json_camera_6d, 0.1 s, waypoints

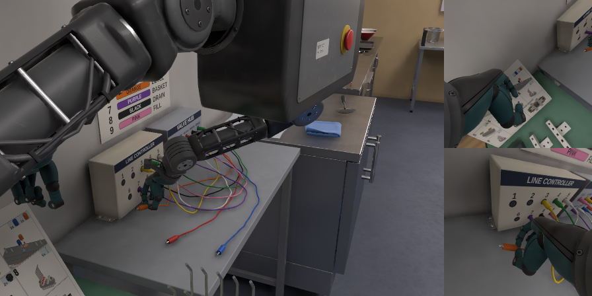R -208 177 1200, -22 96 16, -42 -24 88, 0, tips 17 38 106, 22 53 108, 6 45 63, -10 43 56. L -324 115 779, 18 95 27, 82 1 -58, 8, tips 17 -30 107, 18 -64 108, 6 -44 74, -10 -40 66. Base. Camera 672, 0 -92 -39
{"right": {"position": [-0.208, 0.177, 1.200], "rotation": [-0.880, -0.126, -0.458, -0.421, -0.240, 0.875], "gripper": 0.000, "thumb": [0.017, 0.038, 0.106], "index": [0.022, 0.053, 0.108], "middle": [0.006, 0.045, 0.063], "ring": [-0.010, 0.043, 0.056]}, "left": {"position": [-0.324, 0.115, 0.779], "rotation": [0.550, -0.327, 0.769, 0.815, 0.010, -0.579], "gripper": 0.008, "thumb": [0.017, -0.030, 0.107], "index": [0.018, -0.064, 0.108], "middle": [0.006, -0.044, 0.074], "ring": [-0.010, -0.040, 0.066]}, "base": [0.000, 0.000, 0.000]}

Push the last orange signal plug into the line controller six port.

{"right": {"position": [-0.202, 0.175, 1.208], "rotation": [-0.950, -0.177, -0.259, -0.212, -0.248, 0.945], "gripper": 0.000, "thumb": [0.019, 0.050, 0.100], "index": [0.021, 0.043, 0.101], "middle": [0.006, 0.045, 0.063], "ring": [-0.010, 0.043, 0.056]}, "left": {"position": [-0.324, 0.115, 0.779], "rotation": [0.541, -0.330, 0.773, 0.821, 0.008, -0.571], "gripper": 0.009, "thumb": [0.017, -0.029, 0.107], "index": [0.017, -0.065, 0.108], "middle": [0.006, -0.044, 0.074], "ring": [-0.010, -0.040, 0.066]}, "base": [0.000, 0.000, 0.000]}
